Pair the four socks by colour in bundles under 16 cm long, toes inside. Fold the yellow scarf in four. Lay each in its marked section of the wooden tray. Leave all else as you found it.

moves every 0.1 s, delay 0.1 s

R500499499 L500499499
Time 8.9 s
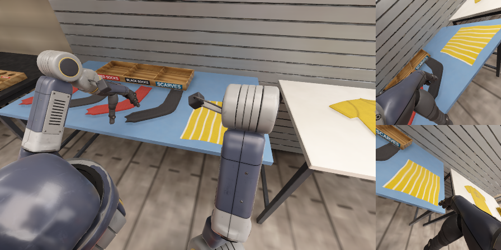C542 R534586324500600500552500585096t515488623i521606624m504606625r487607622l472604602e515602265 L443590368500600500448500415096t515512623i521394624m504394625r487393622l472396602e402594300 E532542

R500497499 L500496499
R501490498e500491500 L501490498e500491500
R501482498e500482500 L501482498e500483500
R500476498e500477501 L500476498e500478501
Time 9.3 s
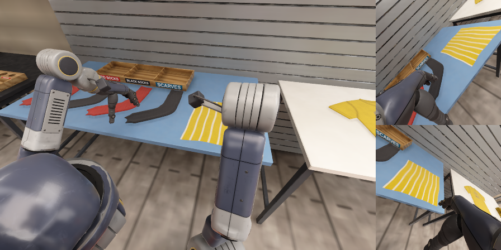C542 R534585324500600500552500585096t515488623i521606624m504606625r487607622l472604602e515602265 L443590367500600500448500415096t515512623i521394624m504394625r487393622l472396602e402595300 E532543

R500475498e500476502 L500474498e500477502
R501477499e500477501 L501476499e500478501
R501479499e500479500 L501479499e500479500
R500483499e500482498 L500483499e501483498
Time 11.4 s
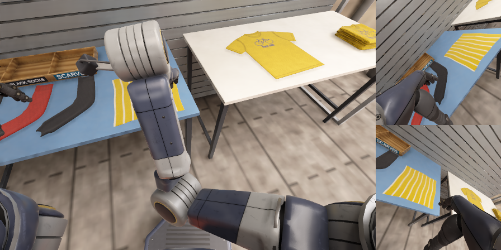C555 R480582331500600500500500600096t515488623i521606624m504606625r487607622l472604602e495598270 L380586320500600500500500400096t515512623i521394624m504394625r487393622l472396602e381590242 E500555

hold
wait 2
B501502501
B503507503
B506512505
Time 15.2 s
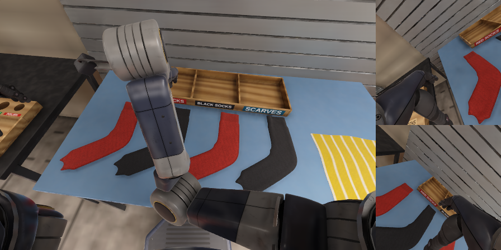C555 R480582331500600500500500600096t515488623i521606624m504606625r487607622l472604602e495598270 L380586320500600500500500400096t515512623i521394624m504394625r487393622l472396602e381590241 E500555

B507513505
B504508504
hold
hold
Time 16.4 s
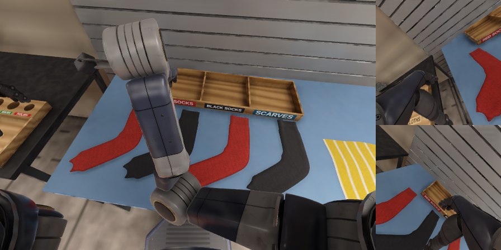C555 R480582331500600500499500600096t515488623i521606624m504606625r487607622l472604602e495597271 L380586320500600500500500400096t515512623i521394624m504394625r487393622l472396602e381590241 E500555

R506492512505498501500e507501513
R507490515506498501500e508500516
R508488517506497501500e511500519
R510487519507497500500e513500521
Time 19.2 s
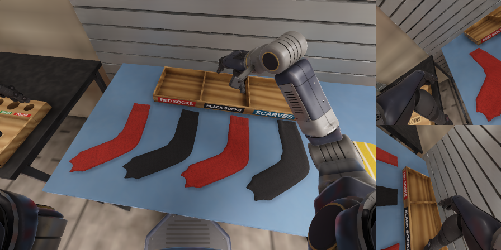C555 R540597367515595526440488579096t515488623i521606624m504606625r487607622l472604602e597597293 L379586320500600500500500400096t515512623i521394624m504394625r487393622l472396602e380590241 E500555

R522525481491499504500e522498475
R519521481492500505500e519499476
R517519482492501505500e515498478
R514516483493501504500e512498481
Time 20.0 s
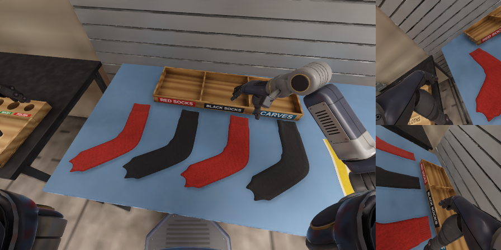C555 R555615352503600503440499580096t515488623i521606624m504606625r487607622l472604602e612596273 L379586320500600500500500400096t515512623i521394624m504394625r487393622l472396602e380590241 E500555

R503503494498501502500e503499495
R502501497
hold
hold
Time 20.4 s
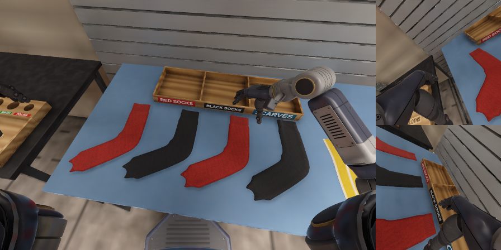C555 R556617349500600500441500581096t515488623i521606624m504606625r487607622l472604602e613595270 L379586320500600500500500400096t515512623i521394624m504394625r487393622l472396602e380590241 E500555

hold
hold
hold
R501499498
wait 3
R500501499t500507501i500493501m500492500r500493500l500495503 L511502497500502500500t500493501i500507501m500508500r500508500l500505503
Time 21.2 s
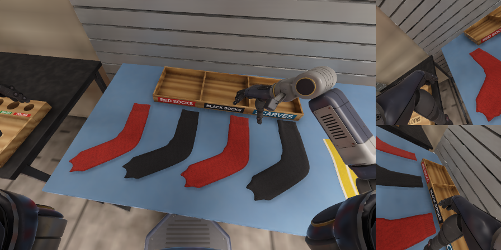C555 R556617349500600500441500581096t515488623i521606624m504606625r487607622l472604602e613595270 L379586320500600500500500400096t515512623i521394624m504394625r487393622l472396602e380590241 E500555

R500502499t500512501i500488501m500488500r500488500l500491505 L523505495500505500500t500489501i500512501m500512500r500512500l500509505
R501503499t500512501i500488501m500488500r500488500 L535507493500508500500t500488501i500512501m500512500r500512500
R501503499t500512500i500488500m500488500r500488500l501490504 L543509491500511500500t500487500i500512500m500512500r500512500l501510504
R501504499t500512500i500489500m500488500r500488500l501490503 L548511490500514500500t500488500i500512500m500512500r500512500l501510503e508513499
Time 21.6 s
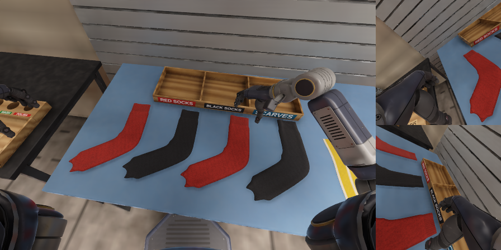C555 R556618349500600500441500581081t515499624i521594626m504596625r488596622l472597606e613596270 L389588318500600500493500400082t515502624i521406625m504404625r488404622l472403606e382593241 E500555

R501505499t500513500i500489500m500488500r500488500l501491502 L549512490500516500500t500487500i500511500m500512500r500512500l501509502e508512500
R500505499t500502500i500501500m500499500r500494500 L549512490500516500500t500498500i500499500m500501500r500506500l500506501e508513504
R500505500t500510500i500496500m500498500r500495500l500495500 L549512490500515499500t500489500i500504500m500502500r500505500l500505500e508513507
R500506500t500501500m500496500r500497500 L550511491500515499500t500498500m500504500r500503500e507512508
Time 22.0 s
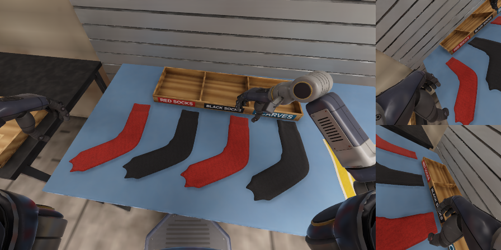C555 R556620349500600500441500581057t515511624i521583626m504583625r488583622l473586609e613597269 L410594314499600500471500404057t515489624i521417626m504417625r488417622l473414609e386600242 E500555

R500507499t500504500i500496500m500495500r500496500l500496500 L549511491500515500500t500496500i500504500m500505500r500503500l500504500e507510510
R500507499t500501500i500496500m500495500r500498500 L549512490500516500500i500503500m500505500r500502500e506508511
R500507499t501512498i500494499m500498499 L549512490500516499500t500488498i500506499m500502499e499499507
R500507499t500501500i500498500m500498500 L549511490500515499500t500499500i500502500m500502500e498497510
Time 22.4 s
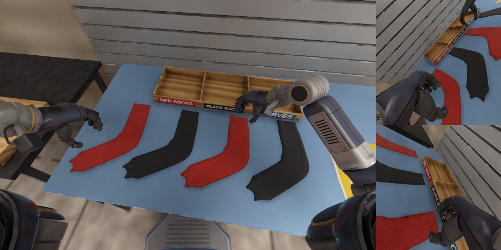C555 R556623349500600500441500581051t515514624i521581626m504580625r488579622l473581609e612599268 L432599311499600500449500414051t515485624i521420626m504420625r488420622l473419609e388604246 E500555

R500507499 L549511490500515500500e501502519
R500507499 L549512490500515500500e505504526
R501507499 L549512490500515499500e507504529
R501506499 L549511490500515499500
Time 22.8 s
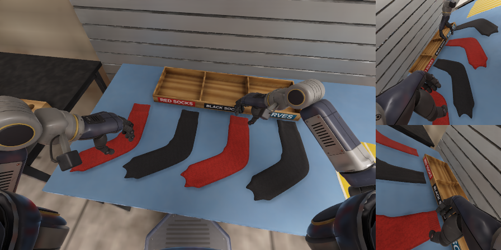C555 R556626349500600500441500581047t515516624i521578626m504578625r488579622l473581609e611601267 L454604307499600500431499428047t515483624i521422626m504422625r488421622l473419609e389604254 E500555

R500505499 L548511490500516500500
R500505499 L548512491500516500500
R500505499 L548513491500515499500
R500504499 L548515490501515499500
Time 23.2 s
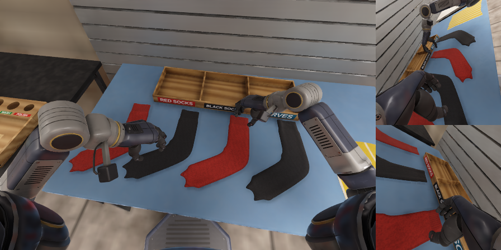C555 R556629349500600500441500581048t515516624i521578626m504578625r488579622l473581609e610602266 L475610303499600499415499447047t515484624i521422626m504422625r488421622l473419609e394604271 E500555

R499504499 L547518490501515499500e524503531
R499504499 L543523492500515499500e523505523
R499504499 L539528493500515499500e522508514
R500503499 L532530494500514499500
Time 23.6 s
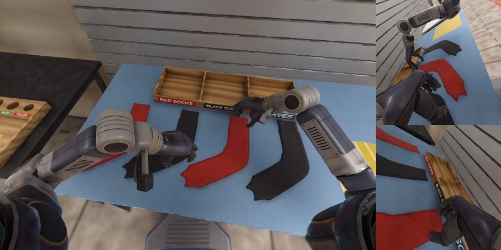C555 R556631349500600500441500581048t515516624i521578626m504578625r488579622l473581609e610603265 L496618299499600500405499468047t515484624i521422626m504422625r488421622l473419609e404605284 E500555

R500502499 L524529495501513500500
R499502499 L516524497501510500500
R499502499 L510518498500506499500
L505509498
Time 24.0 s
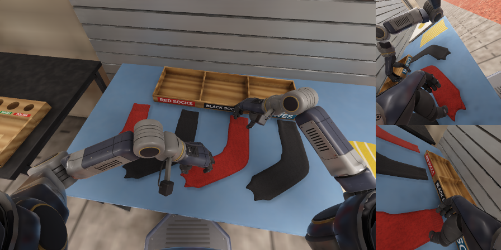C555 R556633349500600500441500581048t515516624i521578626m504578625r488579622l473581609e609604264 L507631297499600500401499487047t515484624i521422626m504422625r488421622l473419609e411609287 E500555

hold
hold
L499500500
hold
hold
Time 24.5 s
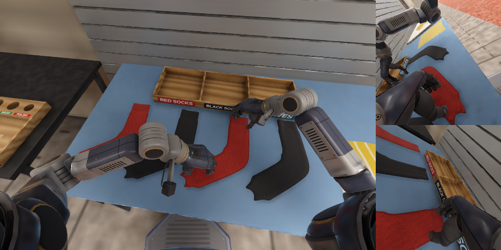C555 R556633349500600500441500581048t515516624i521578626m504578625r488579622l473581609e609604264 L509633297500600500401500489047t515484624i521422626m504422625r488421622l473419609e412610286 E500555

hold
R499499499
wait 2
R499500499 L499500499
R499505499 L498505499
R499511500499499500500 L498510498
R499512500 L498512498
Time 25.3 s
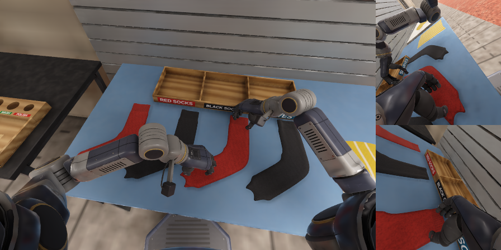C555 R556635349500600500441500581048t515516624i521578626m504578625r488579622l473581609e609604264 L508635297500600500401500489047t515484624i521422626m504422625r488421622l473419609e411610285 E500555

R498512500500500500500 L498512498
R499510500 L498507499
R500507499 L499502499
R500504499
